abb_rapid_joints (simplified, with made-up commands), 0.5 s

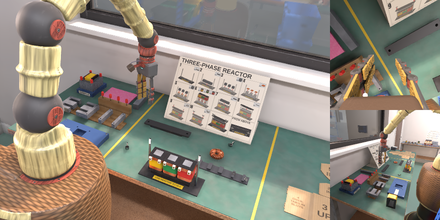R joints 1 14 41 84 0 41 23, 599 -10 137, -1 0 -100, -40 -92 0, 53. Torso joints 257. Base. Camera -445 -601 878, 75 35 -56, 46 -89 6
MoveAbsJ [1.0,14.0,41.0,83.6,-0.1,41.5,22.5], v10, fine, tool0;
g_MoveTo 53.3;
Set_torso [257.4];
Set_base [0.0,0.0,0.0];

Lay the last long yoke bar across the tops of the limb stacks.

MoveAbsJ [-5.8,30.1,34.8,67.2,0.5,47.3,7.1], v300, fine, tool0;
g_MoveTo 49.3;
Set_base [0.1,0.0,0.0];
